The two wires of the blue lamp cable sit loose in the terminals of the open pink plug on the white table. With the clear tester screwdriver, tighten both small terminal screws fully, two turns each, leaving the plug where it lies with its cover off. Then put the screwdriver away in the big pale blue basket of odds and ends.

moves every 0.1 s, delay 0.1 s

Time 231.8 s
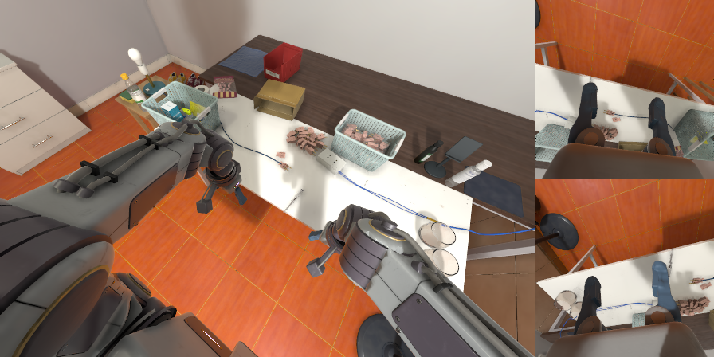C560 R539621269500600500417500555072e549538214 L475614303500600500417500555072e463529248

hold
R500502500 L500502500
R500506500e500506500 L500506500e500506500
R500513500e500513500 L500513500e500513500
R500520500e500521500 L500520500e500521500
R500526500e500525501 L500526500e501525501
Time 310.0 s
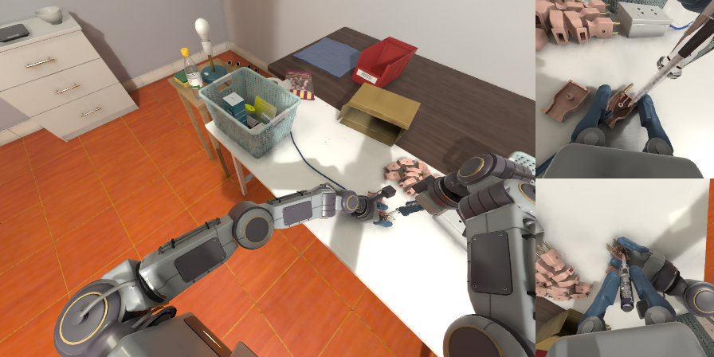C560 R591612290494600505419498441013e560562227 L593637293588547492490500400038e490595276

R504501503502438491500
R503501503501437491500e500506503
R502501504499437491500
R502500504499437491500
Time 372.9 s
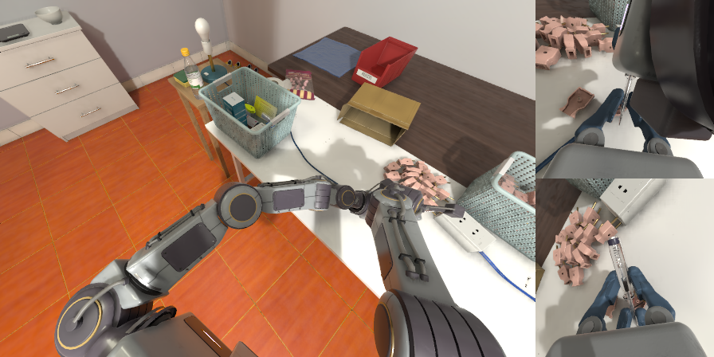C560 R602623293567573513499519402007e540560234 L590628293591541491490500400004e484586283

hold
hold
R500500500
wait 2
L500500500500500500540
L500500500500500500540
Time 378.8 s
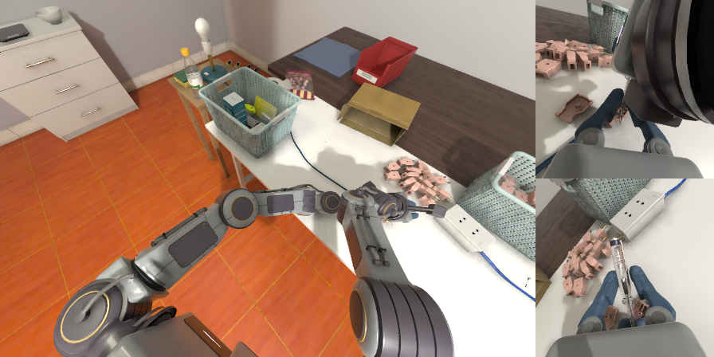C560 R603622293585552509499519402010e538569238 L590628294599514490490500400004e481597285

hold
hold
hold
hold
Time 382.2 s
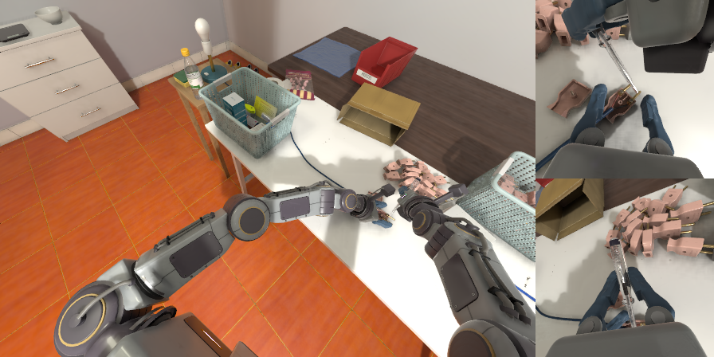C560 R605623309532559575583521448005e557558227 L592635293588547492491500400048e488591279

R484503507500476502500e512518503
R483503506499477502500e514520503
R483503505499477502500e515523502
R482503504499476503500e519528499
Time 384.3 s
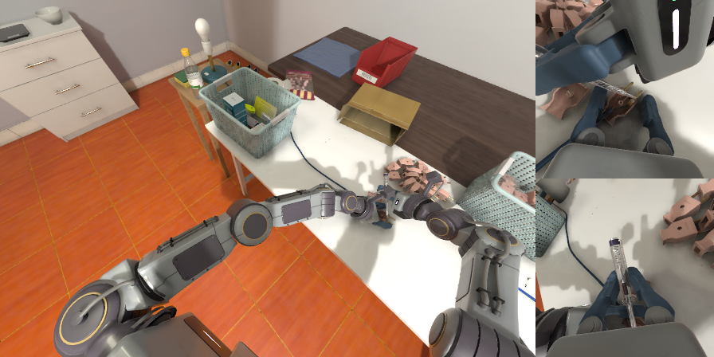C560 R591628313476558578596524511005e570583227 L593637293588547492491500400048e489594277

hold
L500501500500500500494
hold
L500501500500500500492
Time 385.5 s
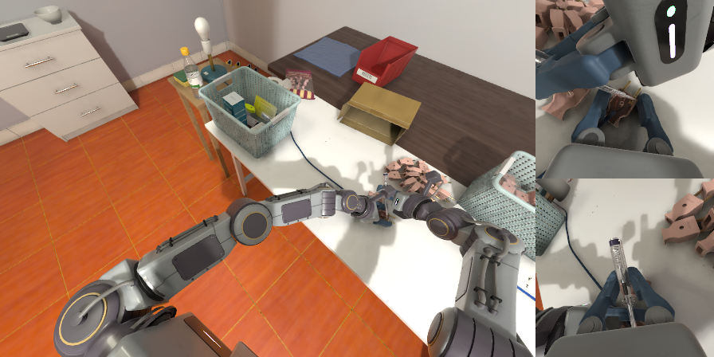C560 R590628313476558577596524512005e570583227 L593637293588547492491500400037e489593277

hold
hold
hold
hold
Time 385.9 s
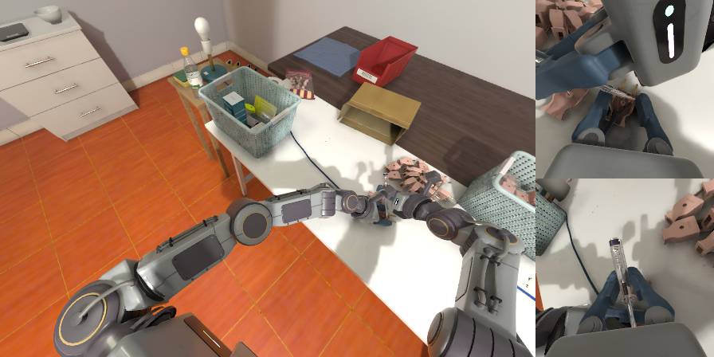C560 R590628313476558577596524512005e570583227 L593637293588547492491500400032e489593277

hold
L500501500500500500518
hold
hold
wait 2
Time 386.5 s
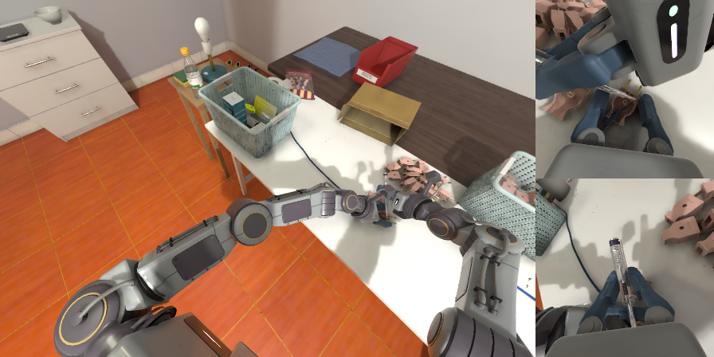C560 R590627313476558577596524512005e570583227 L593637293588547492491500400045e489593277

hold
R501499500 L500501499500499500500
R502497500500502500500 L501501499500495500500
R504495500500505500500 L502500499500490500500
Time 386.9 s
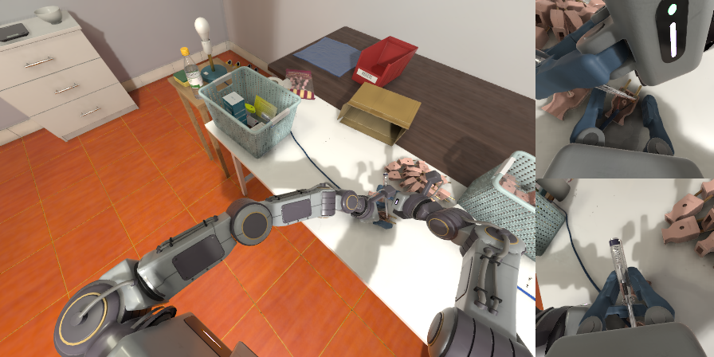C560 R590627313476558577596524512005e570583227 L593637293588547492491500400050e489593277

R507493501500508500500 L503500500500485500500
R509492501500508500500 L504500500500482500500
R508494500500507500500 L503500500500481500500e507487492
R506496500500505500500e490492504 L502500500500482500500
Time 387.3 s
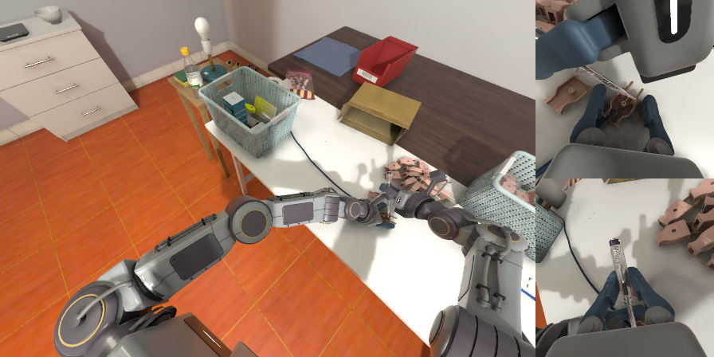C560 R592625314481558579597524505005e568578228 L594637293588547505506500400050e489590277

L501500500500485500500
L501501500500489500500
hold
hold
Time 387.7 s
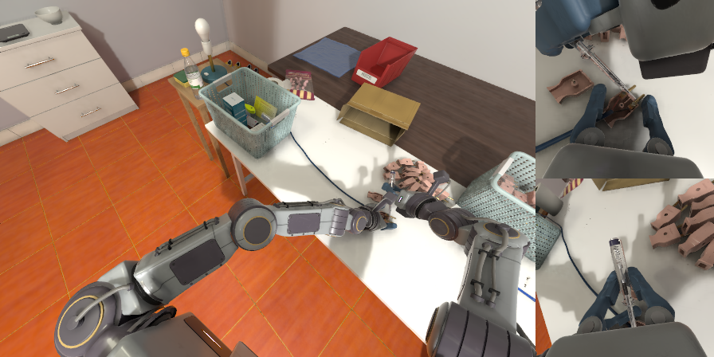C560 R594625314485558580597524501005e566577229 L594637293586547521524500403050e491588274

hold
L500500500500500500497
L500500500500500500506
hold
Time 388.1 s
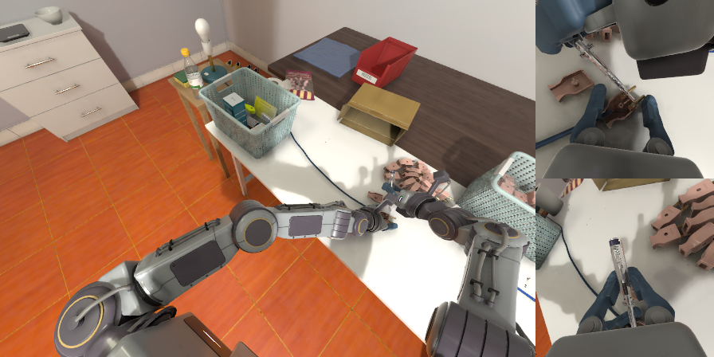C560 R594625314485558580597524501005e566577229 L594638293585547523526500403050e492588273

hold
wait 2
L500501499500503500500
L500501499500505500500
L500501498500507500500
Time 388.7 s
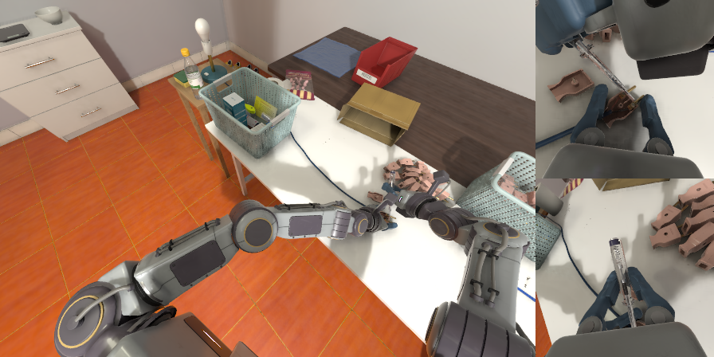C560 R594625314485558580597524501005e566577229 L595637293585547522525500403046e492588273

L500501498500507500500
L500501498500506500496
hold
L499501499500501500496
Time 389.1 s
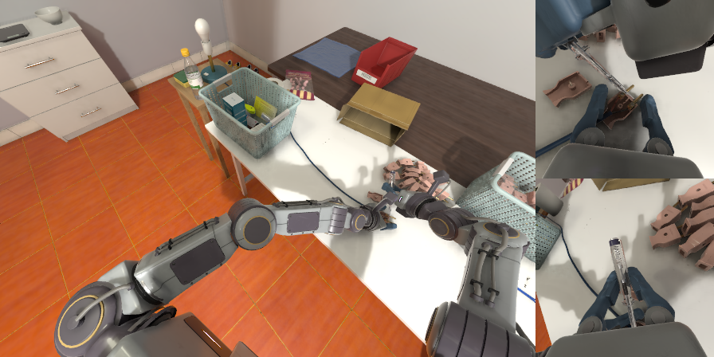C560 R594625314485558580597524501005e566577229 L595637293587547516518500402045e491589275

hold
hold
hold
L500501500500500501494
hold
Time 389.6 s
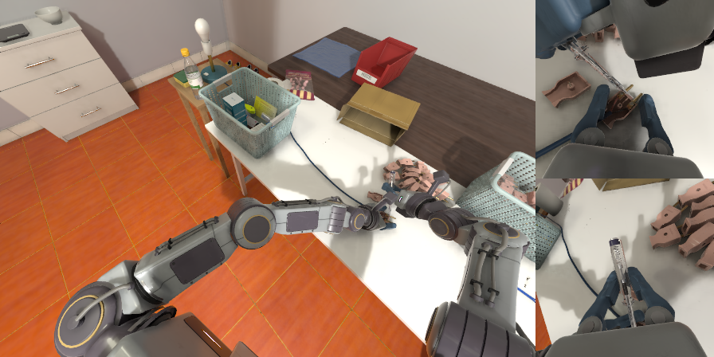C560 R594625314485558580597524501005e566577229 L594637292587546515517500401042e490589275

hold
hold
L500501500500500500490
L500501500500500500490
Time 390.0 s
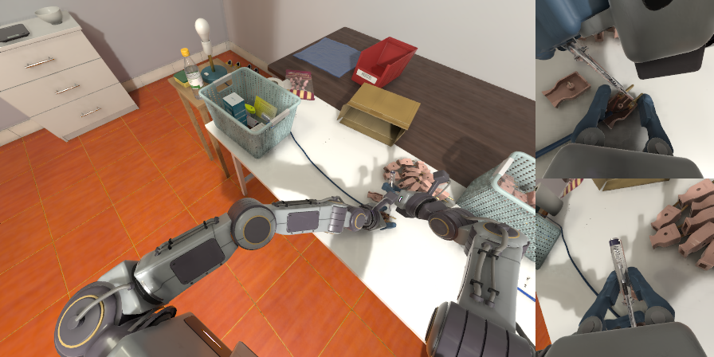C560 R594625314485558580597524501005e566577229 L595637293587547515517500401038e491589275

hold
hold
hold
hold
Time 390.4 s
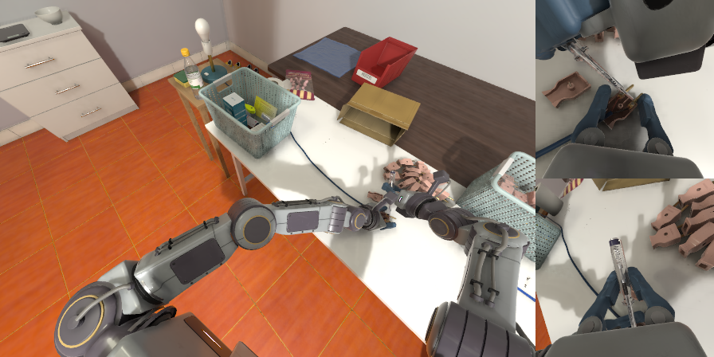C560 R594625314485558580597524501005e566577229 L595637293587547515517500401038e491589275

L499501499500503500500
L498501499500506500500
L497501498500510500500
L496501498500513501500
R499500499 L495501498500515501500
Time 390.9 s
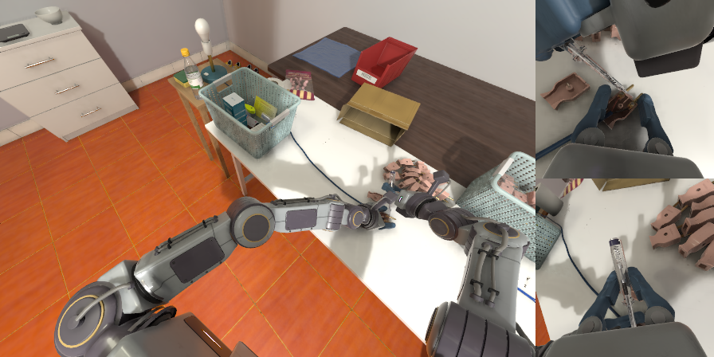C560 R594625314484558580597524501005e566577229 L594637292588547510511500401038e490589276

R497501499 L495501498500516500500
R496501498 L494501498500516500500
R495502498 L494501498500515500500
R495503497e491499506 L495501498500513500500
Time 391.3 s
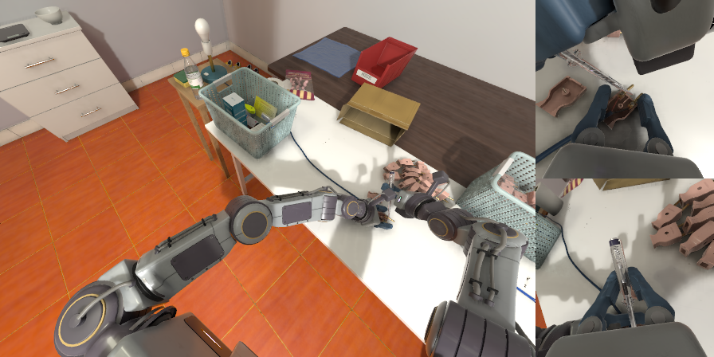C560 R593626314485558580597524501005e565576229 L593637291588547494493500400038e489592277

R494504497500499500500 L497501498500510500500
R494505497 L498501499500507500500
R494506497
R496506498
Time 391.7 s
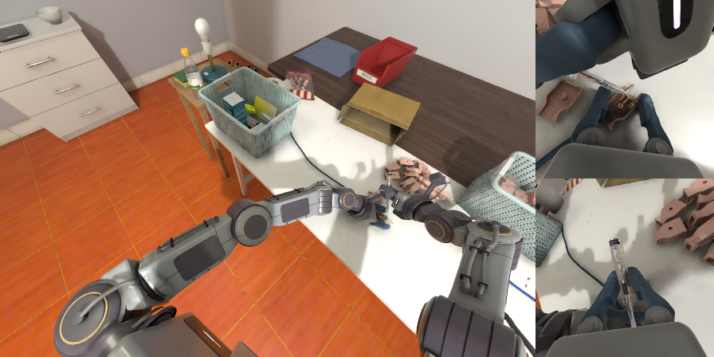C560 R591626313484558580597525502005e562576231 L592637291587547482480500402038e489595277

R496505498500499500500
hold
hold
hold
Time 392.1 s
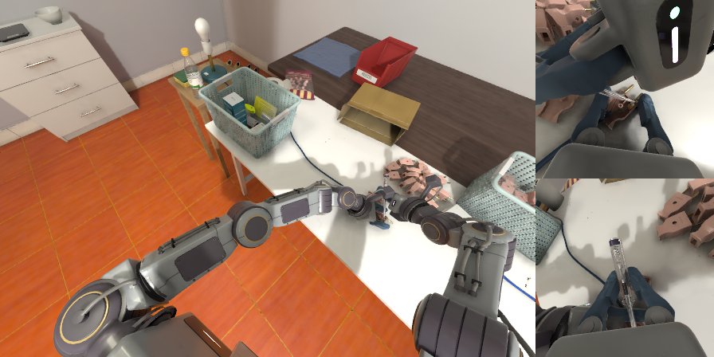C560 R590628312483558580597524502005e561575232 L592637291586547481479500402038e489596276

hold
R500502500499500500500
R499502500
R499503500
R499503500499500500500
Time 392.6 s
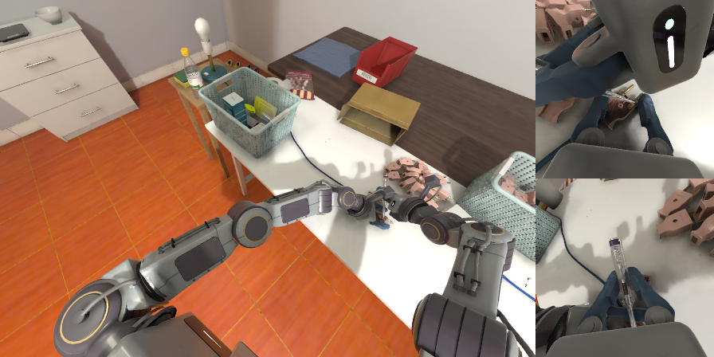C560 R590629312483559579597524502005e561576232 L592637291586547481479500402038e489596276

hold
hold
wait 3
R500500501
hold
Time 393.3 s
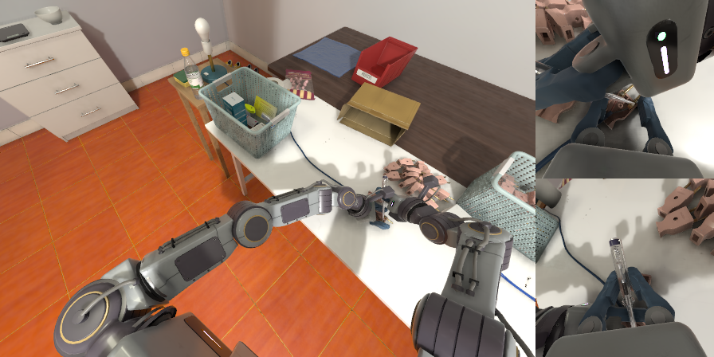C560 R590629312483559579597524502005e561576232 L592637291586547481479500402038e489596276

hold
hold
R500501500
hold
R500502500
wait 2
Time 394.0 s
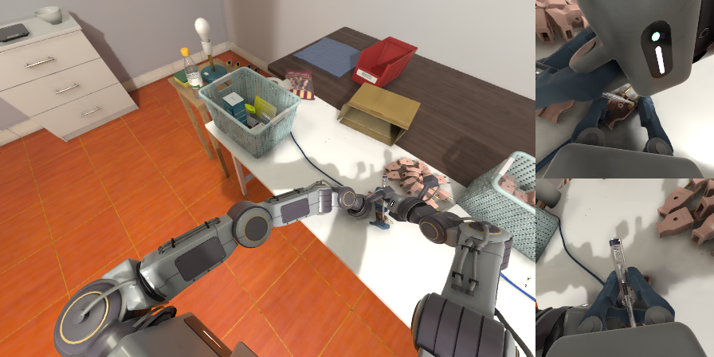C560 R590630312483559579597524502005e561577232 L592637291586547481479500402038e489596276

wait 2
R500500500
hold
R501500500501501500500
R502500500501503500500
R504500500501506500500
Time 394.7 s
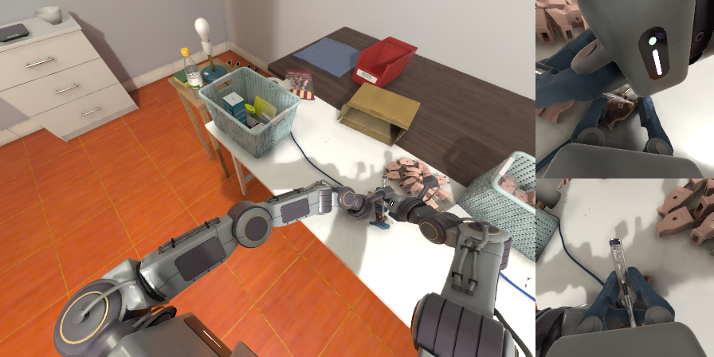C560 R590630312484559579597525502005e561577232 L592637291586547481479500402038e489596276

R506500500501509500500
R508500499501511500500
R508500499500511499500
R506500498500508499500
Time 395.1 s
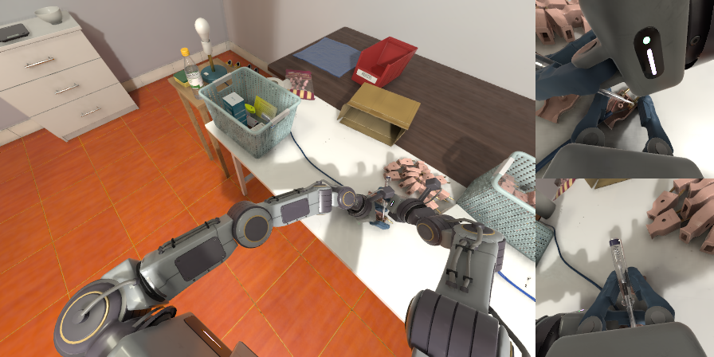C560 R592630312492558581597525492004e558574233 L592637291586547481479500402038e489596276

R503500499
hold
hold
hold
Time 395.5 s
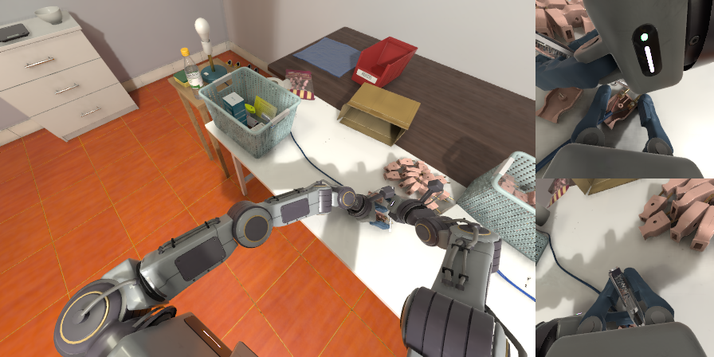C560 R594630312497558581596524487000e555573234 L591637291586547481479500402038e489596276

R501500500498500500500
R503501499496499500500
R506502498493499500500
R508502498491499499500
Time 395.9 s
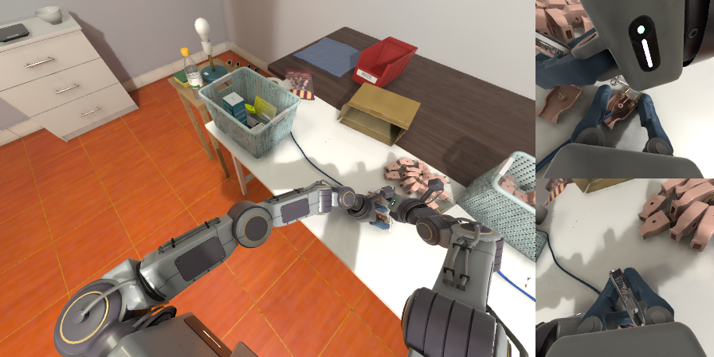C560 R594630312496560580596524487000e556573234 L591637291586547481479500402038e489596276

R510502497490499499500
R509502497489498499500
R509502496489498499500
R509503496489499499500
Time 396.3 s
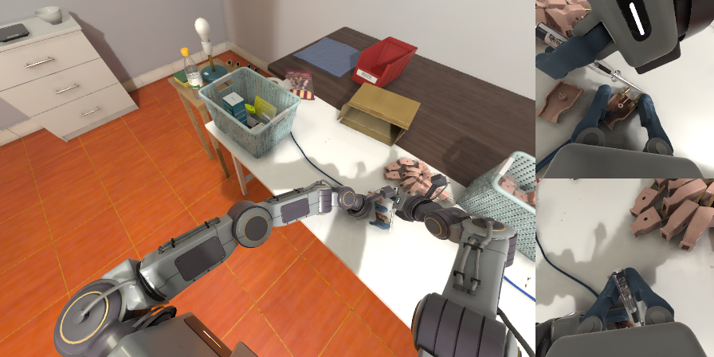C560 R597631311495569572597521486000e561576232 L591637291586547481479500402038e489596276

R507503496491499499500
R507501496494500499497e522524487
R505498496497500499500e515516491
R503497496e505504495
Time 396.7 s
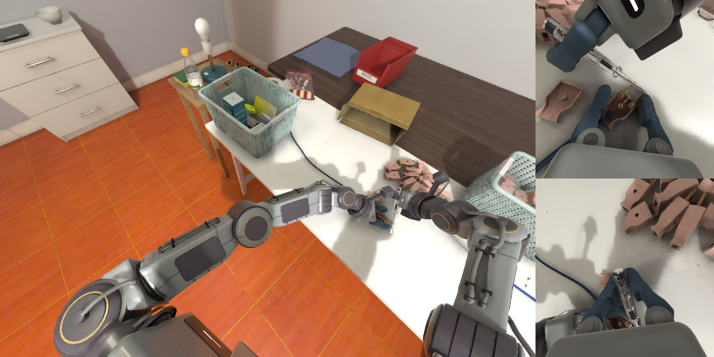C560 R600631309496576564597518485000e568583228 L591637291586547481479500402038e489596276

R501495496499500500500e498493500
R500494496500500500504
R500494495
R500494495500500500500
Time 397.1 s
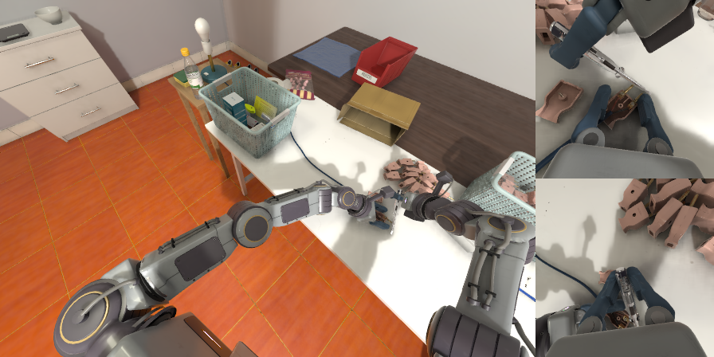C560 R600630308496577564597518485010e569582227 L591637291586547481479500402038e489596276

hold
hold
hold
hold
R500500500500500500495
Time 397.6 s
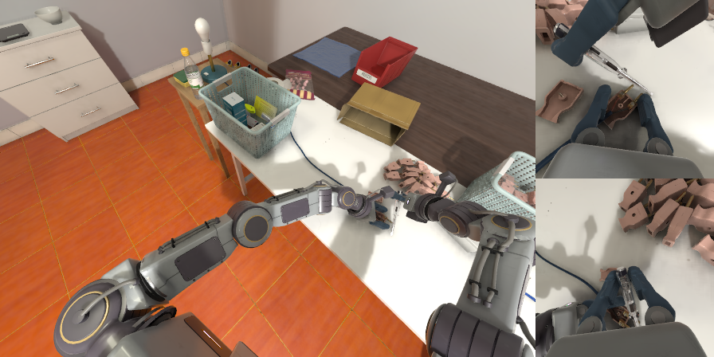C560 R600628307496577564597518485010e567579228 L591637291586547481479500402038e489596276

R500500500500500500495
R500500500500500500495
hold
hold
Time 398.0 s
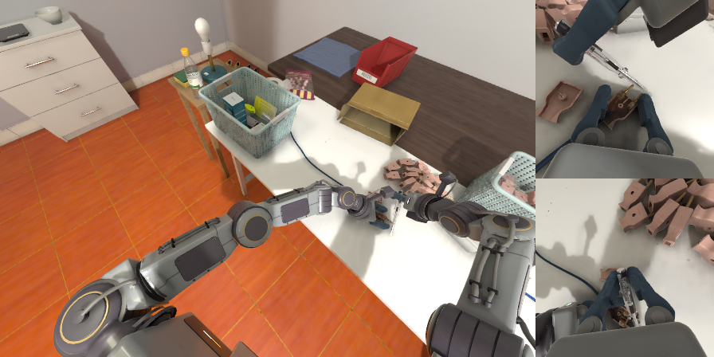C560 R600628307496577564597518485006e567579228 L591637291586547481479500402038e489596276

hold
R500499500
R501497499
R501494499
R503490499
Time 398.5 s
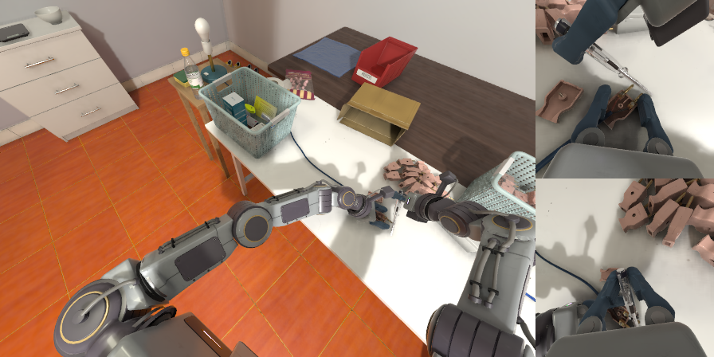C560 R601628307496577564597518485005e567579228 L591637291586547481479500402038e489596276

R503487499
R504485499
R504486499
R503489499
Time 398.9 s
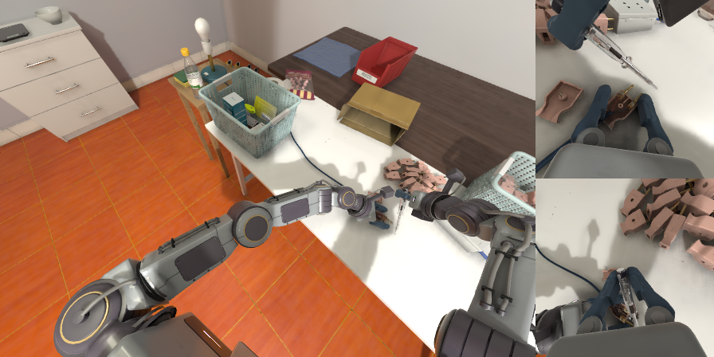C560 R602624307496577564597518485005e570579226 L591637291586547481479500402038e489596276

R502493499
hold
hold
hold
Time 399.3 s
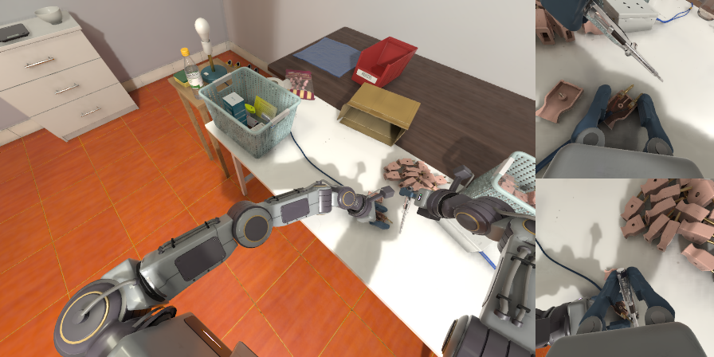C560 R602621306496577564597518485005e572579225 L591637291586547481479500402038e489596276

R500500500 L500501500500500501510
hold
hold
L500501500500499500500
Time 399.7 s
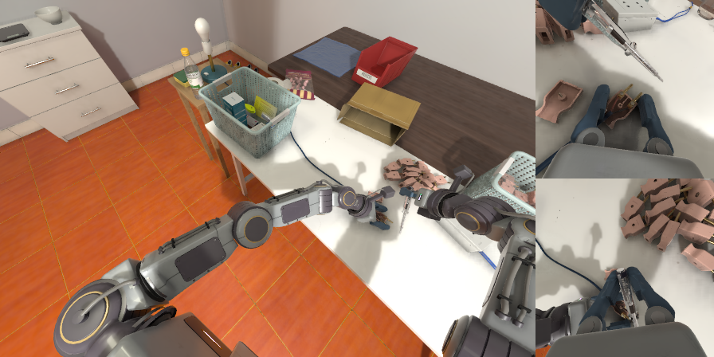C560 R602621306496577564597518485005e572579225 L591637291586547481478500402044e489596276

hold
R503499500499504500500 L499499502
R506500499499508500500 L498497501500500500490
R509498498498515500500 L497494502500500500492
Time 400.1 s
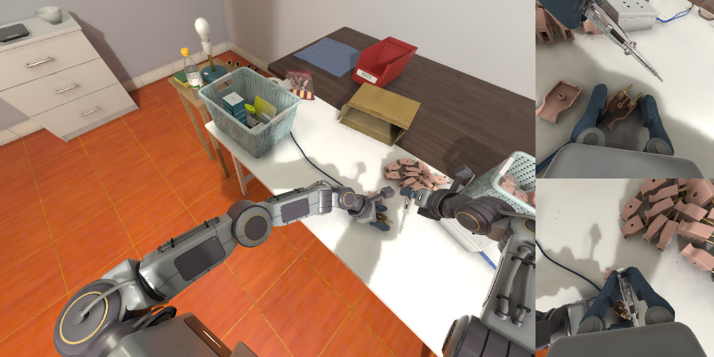C560 R603621306497577563597518482005e572579225 L591637291586547481479500402048e489596277

R511497497497519499500 L495491501
R513495495497523499500 L493488500500500499500
R512495493497524499500 L490487498500500498500
R510495492497524499500 L487486496499500497500
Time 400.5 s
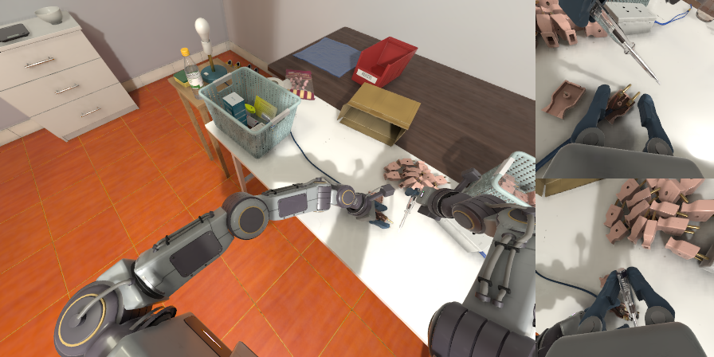C560 R607620305511579560590517461005e564573229 L590634291587547482479500402040e487591280

R508497491496524499500 L485487495499500496500
R506498490496524499500 L483486493499500496500
R505498489496524499500 L483487493499500496500
R503498488496524499500 L483487493499501496500
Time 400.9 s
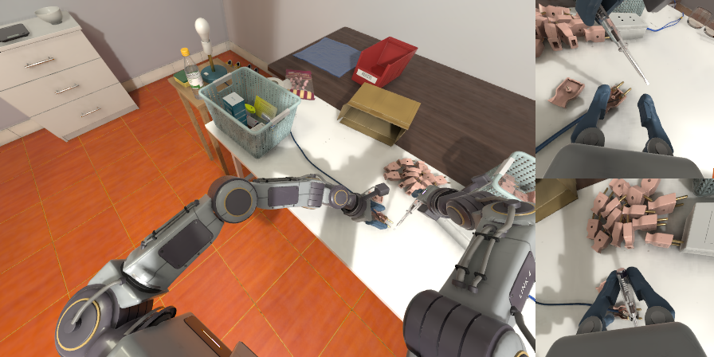C560 R610619302528581551576514436005e554568233 L584629289589542482479500402040e481583286

R501498487496524499500 L485489494499501496500
R499499486496524499500 L488491495499501497500
R498499486496525499500e480489501 L492494496499500498500
R496499485496525499500e483482497 L496497498
